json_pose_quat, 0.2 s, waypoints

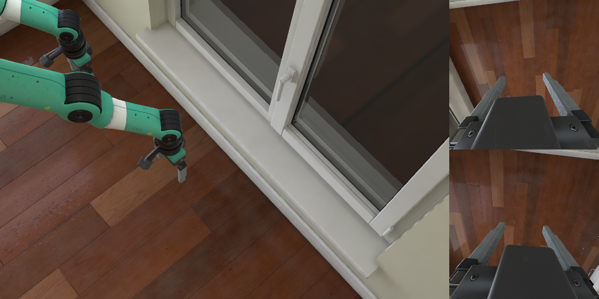R 349 -425 860, 0 0 -100, 0 -100 0, 80. L 331 -52 860, 0 0 -100, 0 -100 0, 80. Base. Camera -5 -932 2316, 31 28 -91, 75 -66 5
{"right": {"position": [0.349, -0.425, 0.860], "rotation": [0.000, 1.000, 0.000, 0.000], "gripper": 0.080}, "left": {"position": [0.331, -0.052, 0.860], "rotation": [0.001, 1.000, 0.000, 0.001], "gripper": 0.080}, "base": [0.000, 0.000, 0.000]}

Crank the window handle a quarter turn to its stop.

{"left": {"position": [0.332, -0.052, 0.860]}, "base": [0.050, -0.015, 0.000]}
